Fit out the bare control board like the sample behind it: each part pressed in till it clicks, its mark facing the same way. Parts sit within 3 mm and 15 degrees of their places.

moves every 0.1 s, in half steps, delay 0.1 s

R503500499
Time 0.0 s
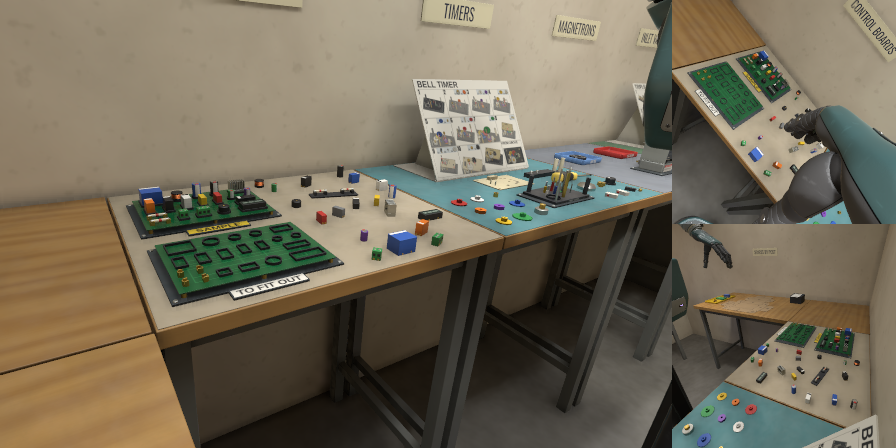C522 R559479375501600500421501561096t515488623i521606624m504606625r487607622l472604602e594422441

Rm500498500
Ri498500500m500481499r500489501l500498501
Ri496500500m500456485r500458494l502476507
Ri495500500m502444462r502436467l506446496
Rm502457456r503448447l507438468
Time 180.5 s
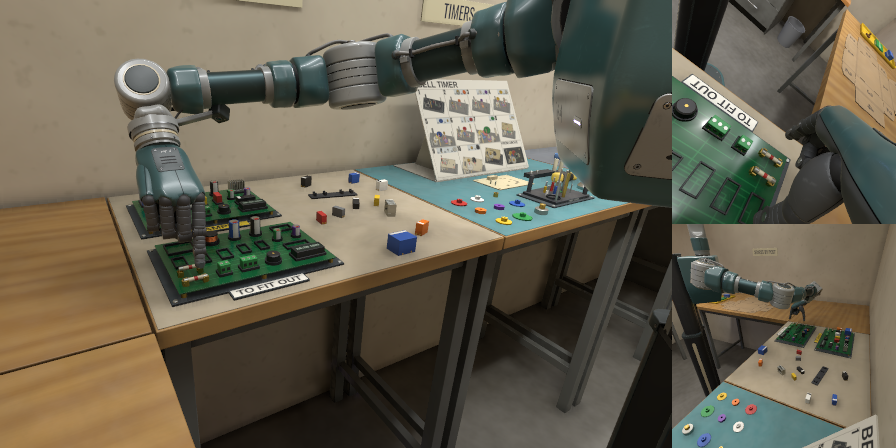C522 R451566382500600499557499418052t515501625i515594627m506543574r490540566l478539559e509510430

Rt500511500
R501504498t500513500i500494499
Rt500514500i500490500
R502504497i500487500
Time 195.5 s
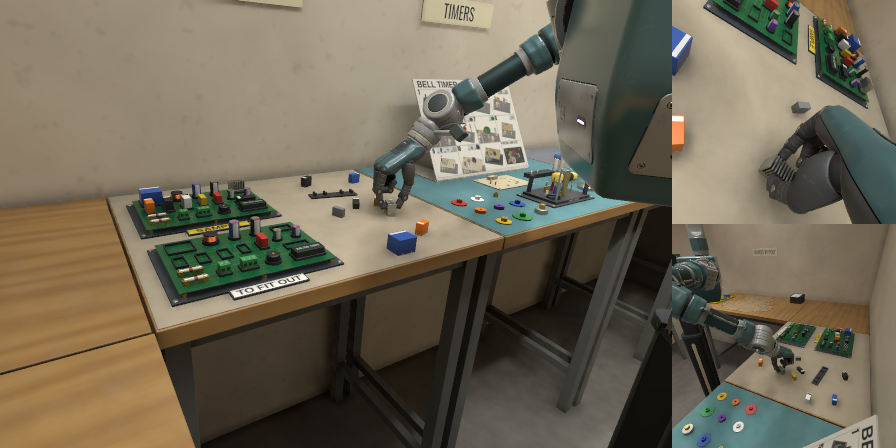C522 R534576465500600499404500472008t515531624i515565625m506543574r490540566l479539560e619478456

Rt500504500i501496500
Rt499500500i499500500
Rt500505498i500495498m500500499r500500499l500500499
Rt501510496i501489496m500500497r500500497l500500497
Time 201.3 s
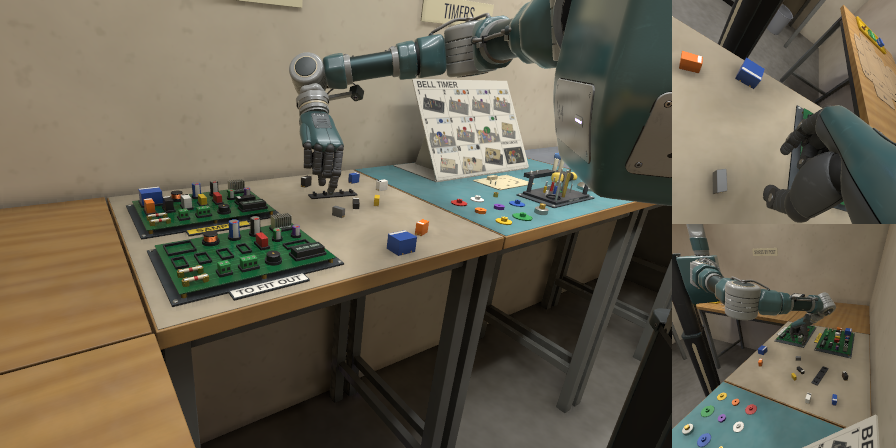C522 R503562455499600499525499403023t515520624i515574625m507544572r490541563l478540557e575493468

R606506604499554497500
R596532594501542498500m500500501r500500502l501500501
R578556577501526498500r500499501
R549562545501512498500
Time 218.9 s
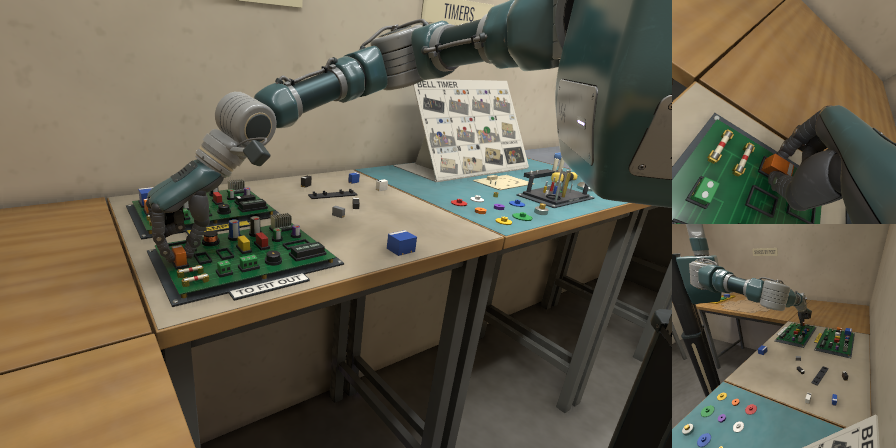C522 R445574391496600498414495449003t515535623i516562626m507545563r490543556l478542551e530502453

R502474497t500499500i499502500
R506452499499502502500t500498500i500502500
R515440513499510502500t500490500i499508500m500499504r500498503l500499503e521466519
R534446533500522500500t500484501i499513500r500497504e541472528
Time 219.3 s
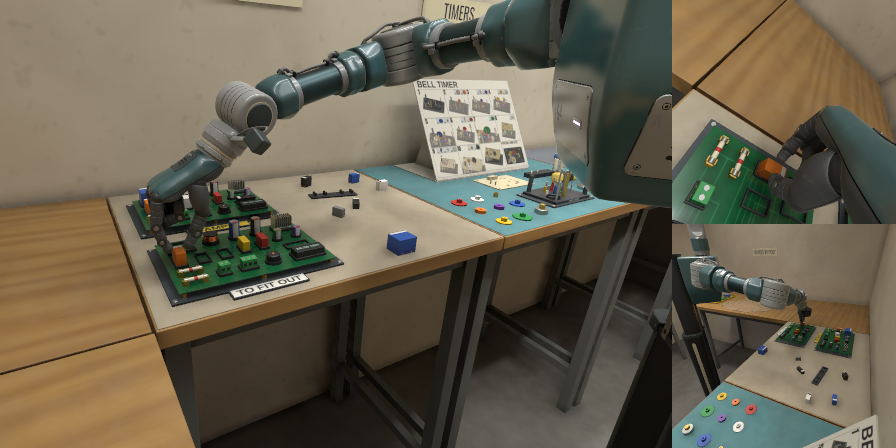C522 R446567392495600497413495451008t515532624i516565626m507545563r490543556l478542551e532498455

R558464564501544498500t500481501i499517500m500499508r500498506l501498506e572486540
R579486590501564498500i500511500m500499507e596502544
R590500605499576497500m500500506r500500503l500500503e604506539
R590500605499580497500m500500504r500500502l500500502e601500533
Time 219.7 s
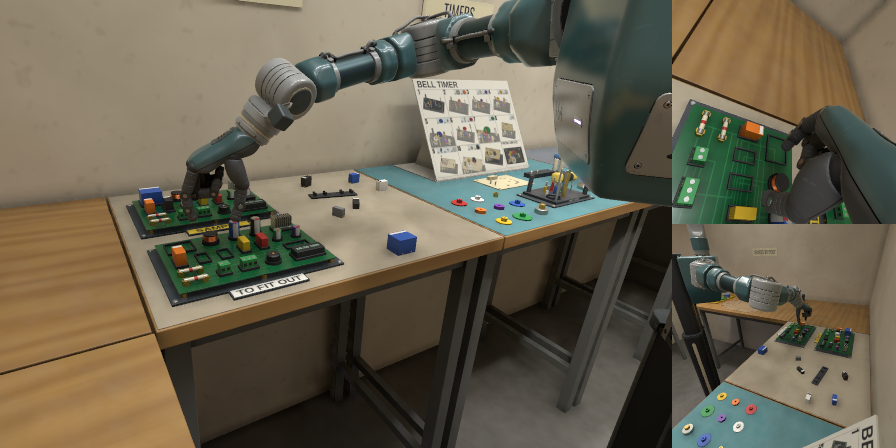C522 R460562408496600499401496488033t515514625i515581626m507543572r490541562l479540557e550497463

R590500605499582497500r500500502l500500502e595498524
R590500605499582497500r500500502l501499502e590492518
R590500605499582497500r500500502e581488512
R592500606499582497500
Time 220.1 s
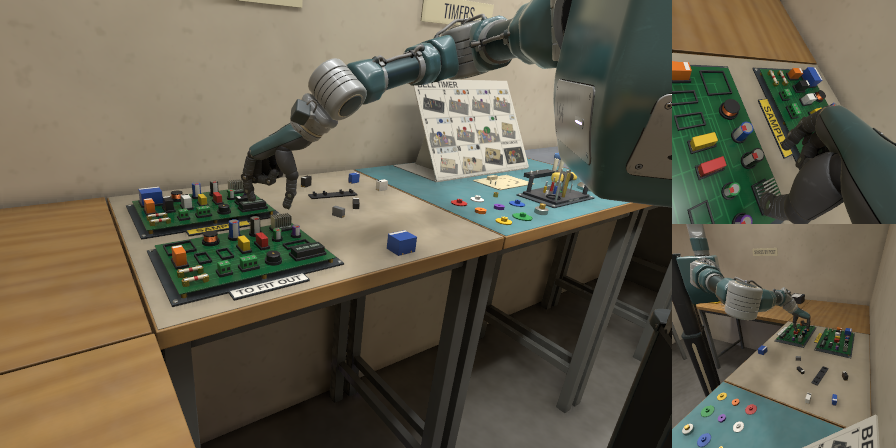C522 R478562430497600500410497544034t515513625i515581626m507543574r490540565l479539559e569495467

R592502606499582497500r500500501
R593502609499582497500
R591506608498580496500
R591514608498580496500
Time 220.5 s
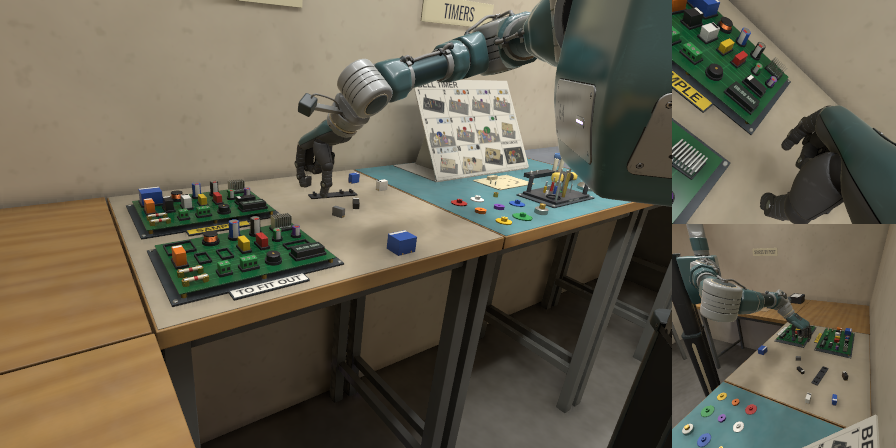C522 R496563453498600500448499585034t515513625i515581626m507543574r490540566l479539559e583493467

R590538605498580499500
R587560600498574499500
R566560577499554497500
R544542549501532498500
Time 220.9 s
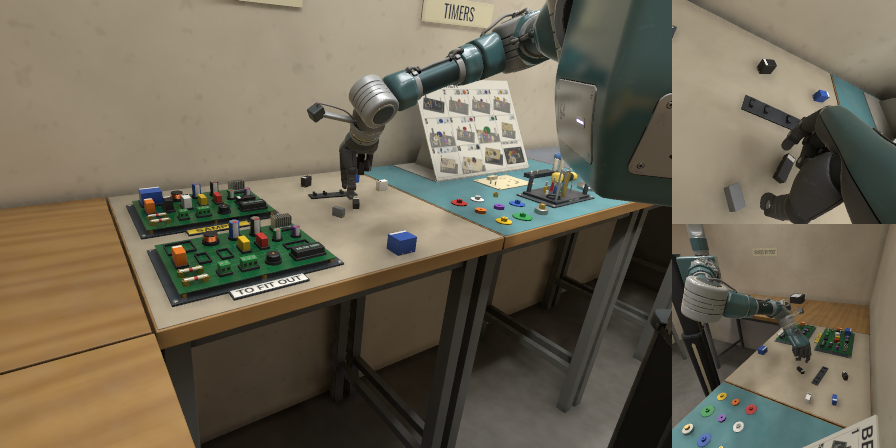C522 R513573473499600499494501600034t515513625i515581626m507543574r490540566l479539559e590492467

R520520521500514500500
hold
hold
hold
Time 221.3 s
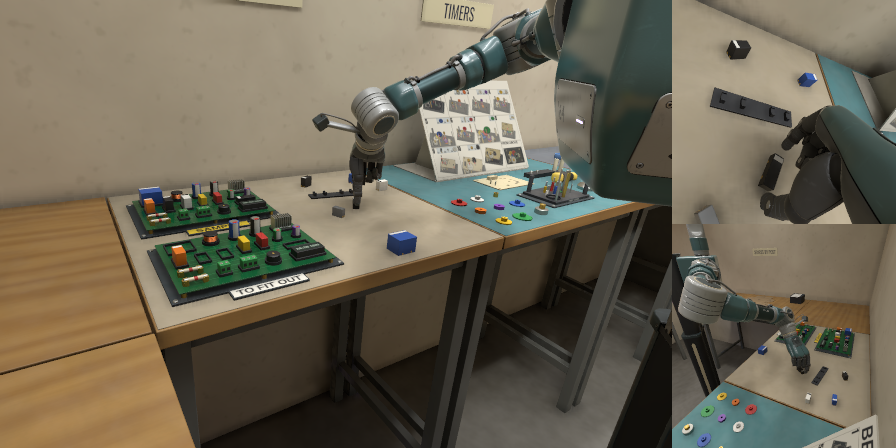C522 R515575476499600499501501600034t515513625i515581626m507543574r490540566l479539559e590492467

hold
hold
R499498497
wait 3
R501510498t500505500i500495500
R501520498501500498500
R501518498t500505500i500495500
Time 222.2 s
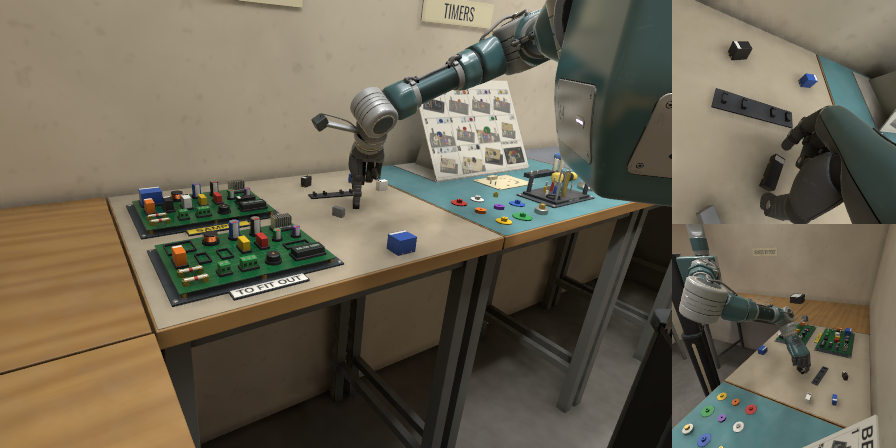C522 R515577476500600499501501600031t515515625i515579626m507543574r490540566l479539559e589492467

R499506497t500504500i500495500
Rt500504500i500494500
Rt500504500i500494500
Rt500504500i500494500
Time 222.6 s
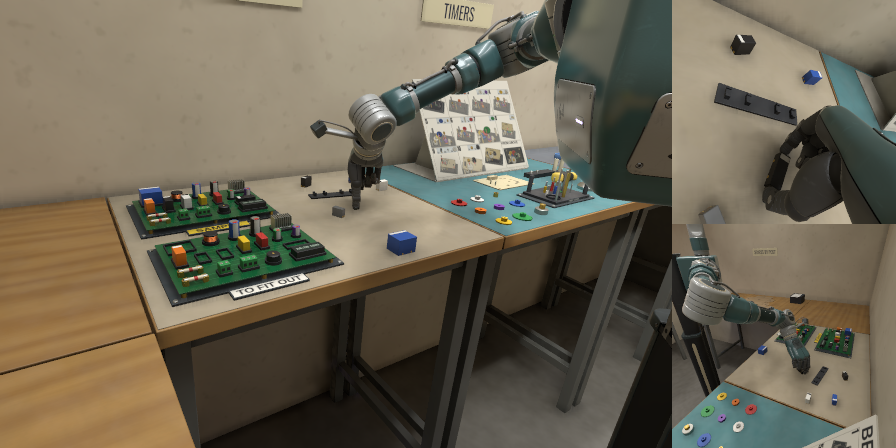C522 R515578476500600499501501600024t515519625i515573626m507543574r490540566l479539559e588493467

Rt500505499i500495499
Rt501510498i501490498m500500497r500500497l500500498
Rt501515497i502485496
Rm500500497r500500497l501500497
Rt501516497i502484496m500500497r500500497l501501497
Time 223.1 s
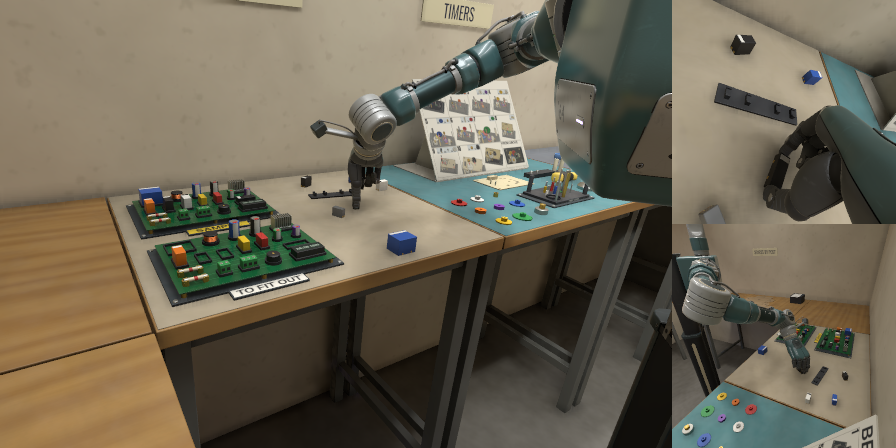C522 R515578476500600499501501600021t515521624i515570625m507543571r490540563l479539557e588493467

Rm500500497
Rm500500497r500500497l500500498
Rm500500497r500500497l500500498
R500486493502494501500
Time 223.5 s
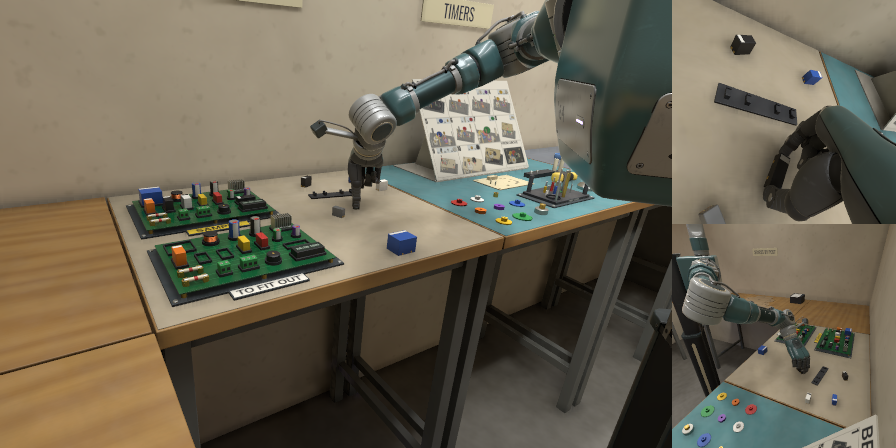C522 R515578476500600499501501600021t515521625i515570625m507544568r490540560l479540554e588493467

R497464483502484501500m500500497r500501497l500501498
R487442462500462500500
R475428434500436500500m500500497l500501498
R463438412500416500500
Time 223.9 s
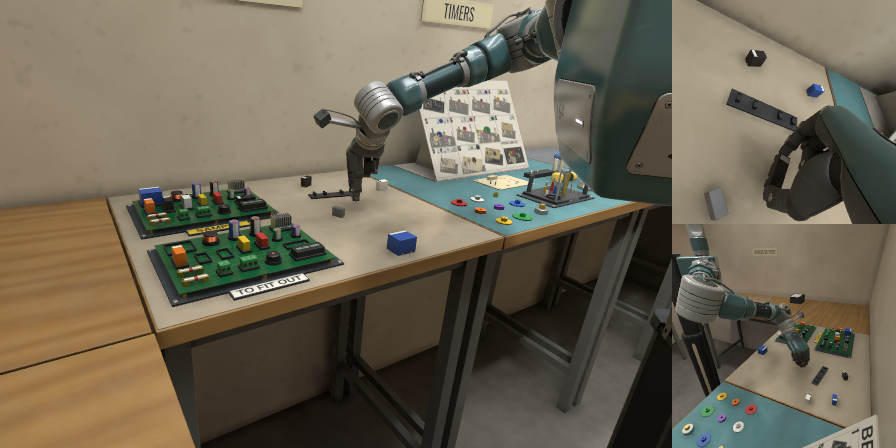C522 R512569469500600499476501597021t515521625i515570625m507544565r490541557l478541552e594490466

R458466399500408500500m500501498r500501499l500501499
R454490396499408502500
R454500394499406502500
R456502395497406501500m500501500r499502499
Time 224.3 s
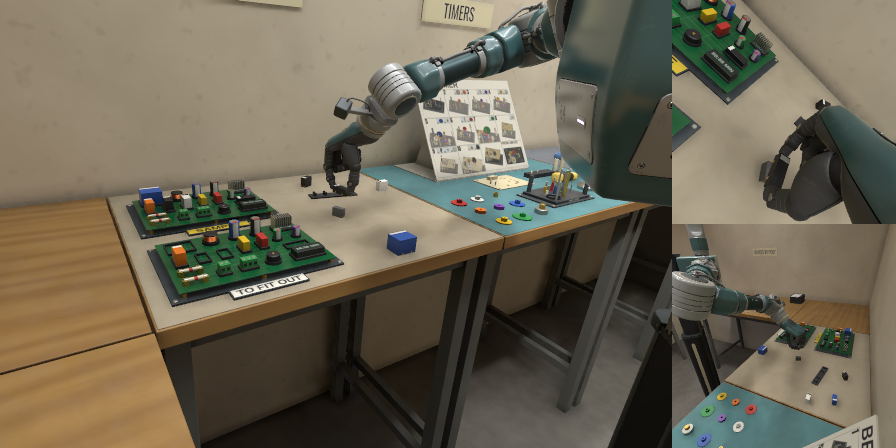C522 R503564449500600500422500563022t515521625i515570625m507545563r490542556l478542551e596489466

R457502393498406499500
R456500395499406502500
R454500394499406502500e453514509
R456508397497408501500e437514508
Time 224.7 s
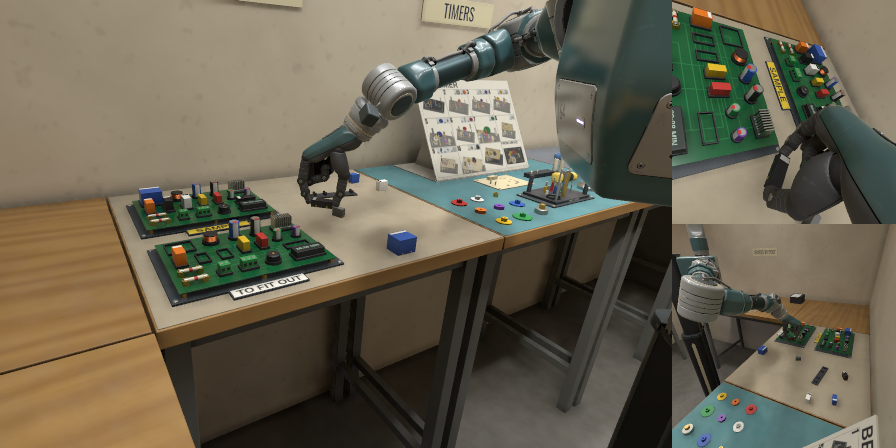C522 R494564428500600499400500503022t515521625i515570625m507545563r490543556l478542551e589492467

R457522403498408499500e421516506
R466534421498422499500
R478538447499446502500
R490530472499470502500
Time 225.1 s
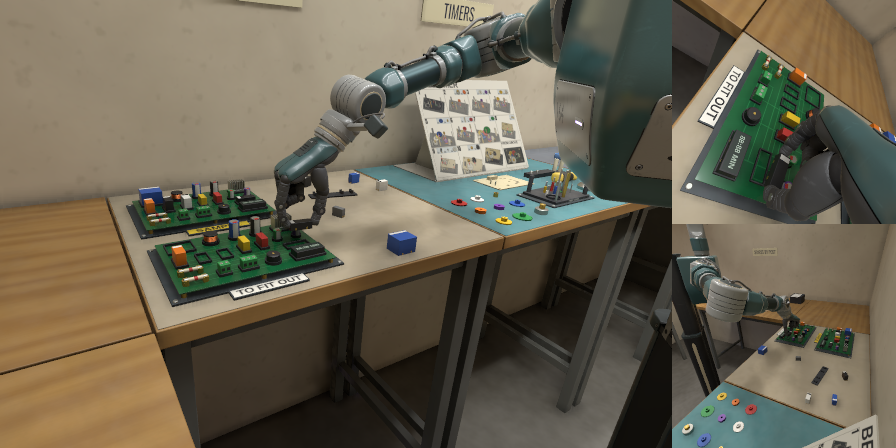C522 R487569412501600499413500451022t515521625i515570625m507545563r490543556l478542551e574495467

R499516487
hold
hold
hold
R501504498
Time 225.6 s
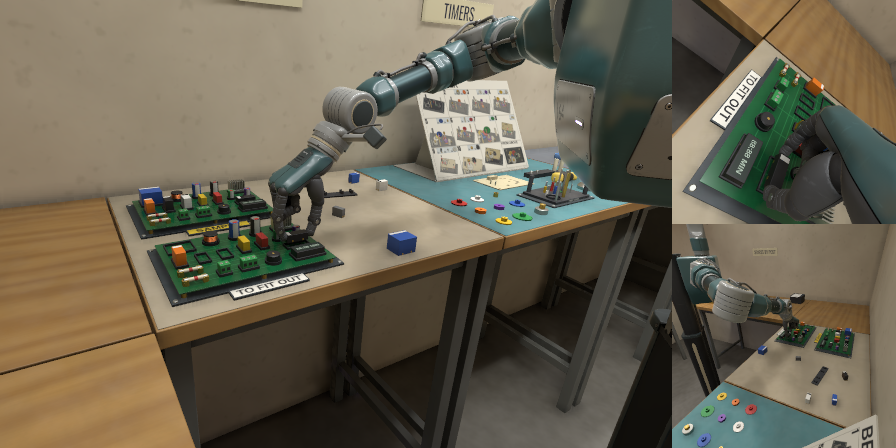C522 R487572411501600499415500447022t515521625i515570625m507545563r490543556l478542551e572496467

R504508498
R504510498
R502510497
R501510498
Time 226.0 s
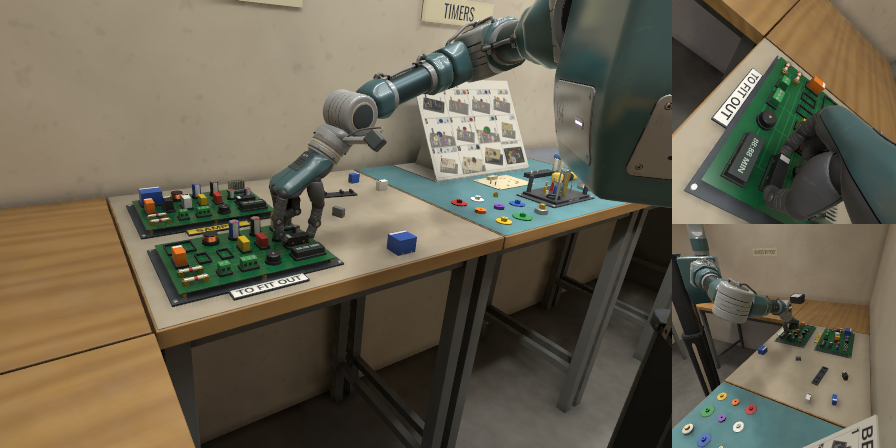C522 R487573411500600499415500447022t515521625i515570625m507545563r490543556l478542551e572497467

R501510498
hold
hold
R502506497t501521495i502481495r500500501
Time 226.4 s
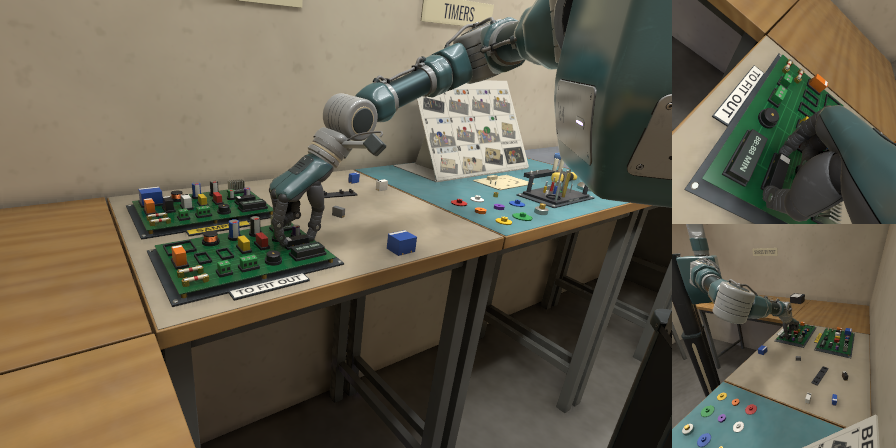C522 R487574411500600499415500447022t515520625i515570625m507545563r490543556l478542551e572497467

R504510498t503535488i505468488m500499501r500499501l501500501
R506518499t505546480i508458479
R506526502
R506530502i508457478m500501499r500501499l500500499
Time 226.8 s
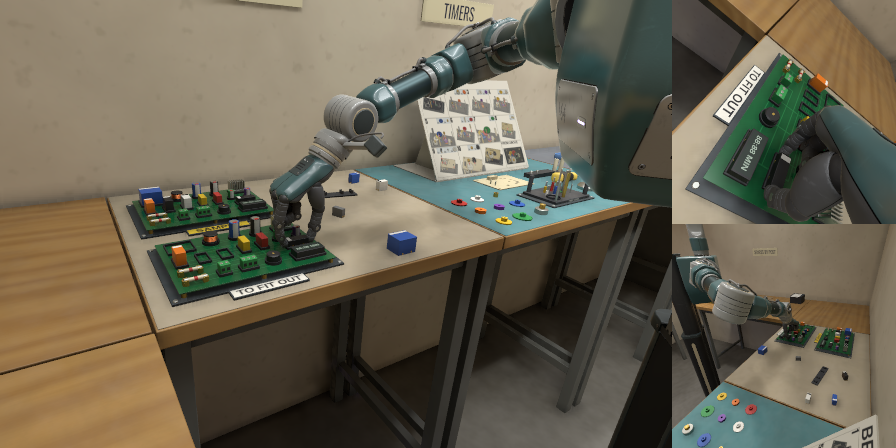C522 R487575411500600499415499447020t514522624i515570625m507544564r490542557l479542552e572497467

R506532502
R506532502
hold
hold
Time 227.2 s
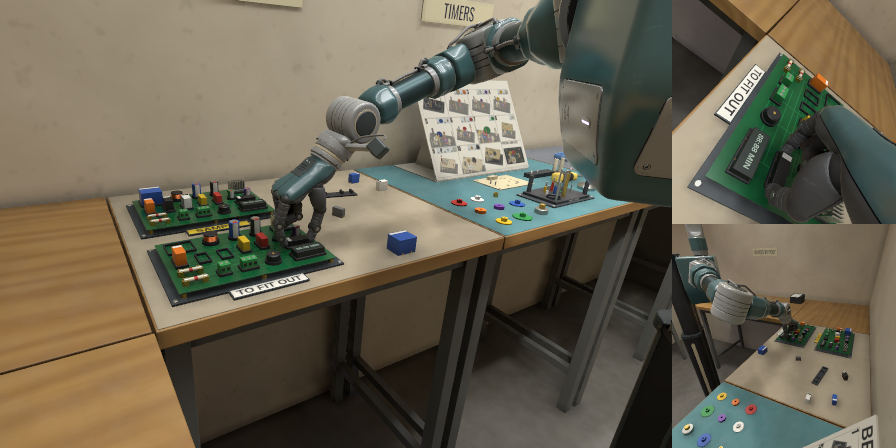C522 R488575411499600499415498447020t514524623i514572624m507545563r490543556l478542551e572497467

hold
R503520499t503523493i504475493
R503510499501500498500t500499500i500499500
R501506498500500500500i500501500
R502500497t500499500i500502500
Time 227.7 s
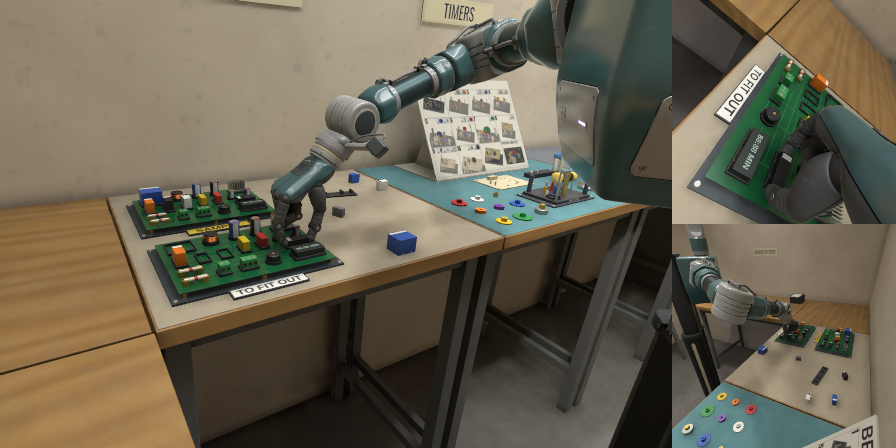C522 R487575411499600499415499447023t514521624i514573625m507545563r490543556l478542551e572497467

R502498497t500499500i500502500
R502496497t500499500i500502500
R499490497t500497500i500504500
R499484497t500497500i500503500
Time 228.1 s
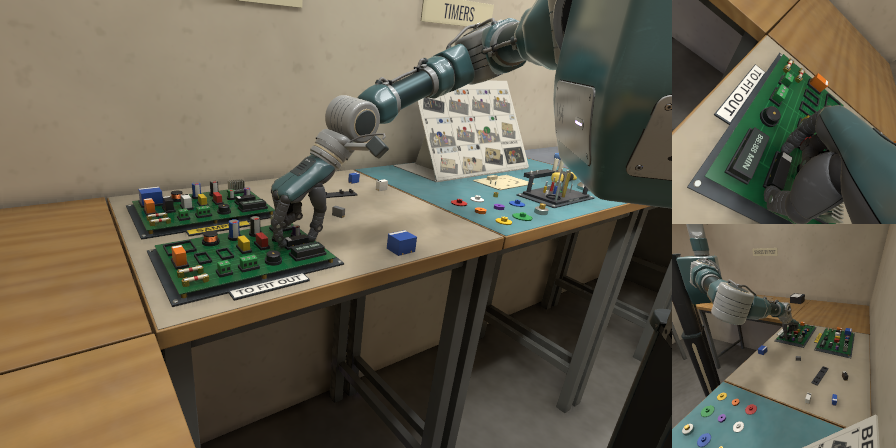C522 R487574411499600499415499447026t514520624i514576625m507545563r490543556l478542551e573497467

R498480496t500496500i500501500m500499504r500499502l500499501
R498480496501500498500t501498501m500499506r500498506l501498505
R499486497i501499501r500499504l500499504
Rm499500506r500498506l500499503
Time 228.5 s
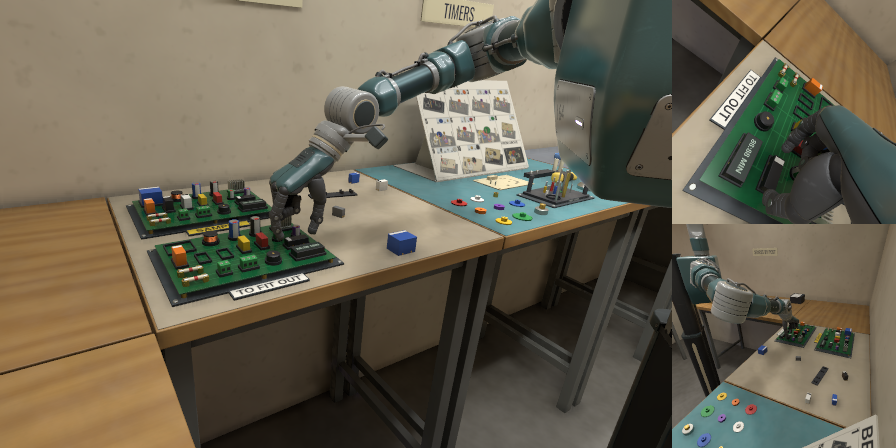C522 R487571411500600499415499447029t514516624i514577625m507544568r490542560l478540554e573496467

Rm499500505r500499505l500500502
Rm500499505
Rl501500502
Rr500500501
